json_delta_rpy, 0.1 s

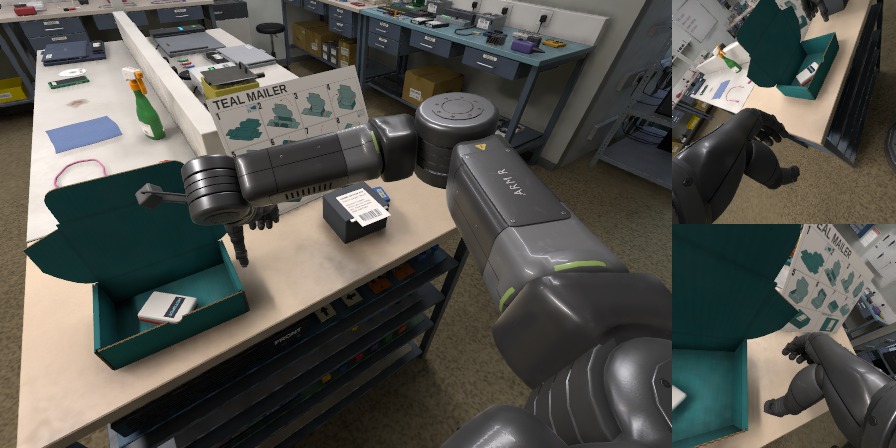R 512 -146 114, 0 0 -100, 82 -57 0, 78, tips 15 0 125, 21 93 126, 4 93 125, -12 93 122, -27 94 107. L 387 312 153, 0 0 -100, -77 64 0, 48, tips 15 -15 124, 21 -78 125, 4 -78 125, -12 -79 122, -27 -81 109. Base. Head -33 42. Camera 69 -44 551, 61 -41 -68, -55 -84 1

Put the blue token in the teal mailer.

{"right": {"position": {"x": 4.9, "y": -22.8, "z": -0.6}, "rotation": {"roll": 0.0, "pitch": 0.1, "yaw": 1.4}}, "left": {"grip": 0.49}}
